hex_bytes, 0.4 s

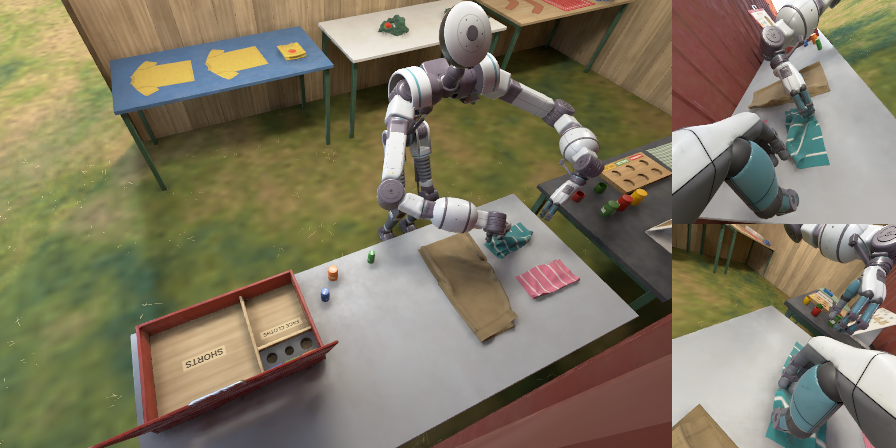R 753 1343 982, 4 100 2, 84 -4 54, 33, tips 22 31 153, 30 85 154, 6 84 155. L 1000 1248 1063, 0 100 0, 69 0 72, 49, tips 21 -23 153, 30 -93 155, 6 -93 155. Base. Camera 1369, 0 78 62, 100 0 0

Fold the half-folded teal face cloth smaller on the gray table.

7DD8517FF6D47C6803B9280080080080080080080080080080080080080080080094C800800800800800800800800800800800800
